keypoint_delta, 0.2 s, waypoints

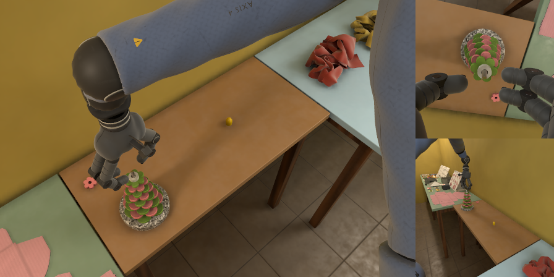R -180 676 392, -2 100 -2, -68 -3 -73, 41, tips 0 -33 158, 15 30 160, -15 30 160. Base. Camera 893, 0 82 58, 100 0 0

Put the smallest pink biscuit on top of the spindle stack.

R491470511501501502495499494t500499501i500503500m500502500 B500500500
